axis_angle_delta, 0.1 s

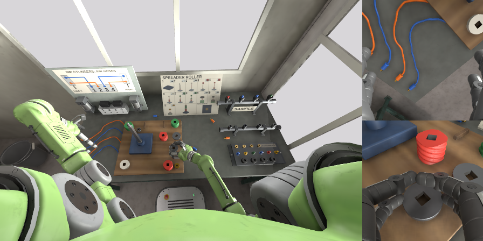R 405 28 39, 58 67 -47, 75 -66 0, 0, tips 19 -13 141, 18 0 136, -18 33 146, -18 -34 146. L 406 471 222, 4 -5 -100, -75 -66 0, 126, tips 18 74 147, 18 -74 147, -18 -74 147, -18 74 147. Base. Camera 100 -3 840, 53 -4 -85, -7 -100 0

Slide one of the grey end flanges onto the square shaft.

right position: 0.0 0.1 0.7; rotation: -0.78 0.23 0.59 0.1; gripper: 3.7; thumb: 0.0 -1.4 0.6; index: 0.0 2.7 1.1; middle: 0.0 -0.8 0.0; ring: 0.0 1.0 0.0
left position: 0.0 0.0 0.0
base: 0.0 0.0 0.0
